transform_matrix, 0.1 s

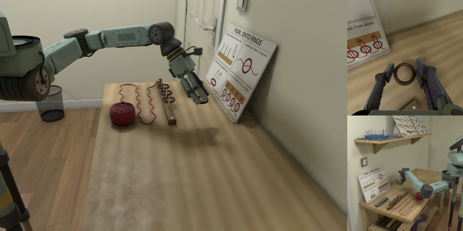R 726 -174 117, 30 -60 -74, -83 -55 10, 53. Base. Camera 194 -746 462, 51 71 -49, 82 -57 4
matrix: 0.468 -0.831 0.300 0.726 -0.587 -0.546 -0.598 -0.174 0.661 0.103 -0.744 0.117; gripper: 0.053
base: 0.000 0.000 0.000

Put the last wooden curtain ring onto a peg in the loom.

matrix: 0.468 -0.835 0.290 0.708 -0.593 -0.540 -0.597 -0.121 0.655 0.108 -0.748 0.116; gripper: 0.051
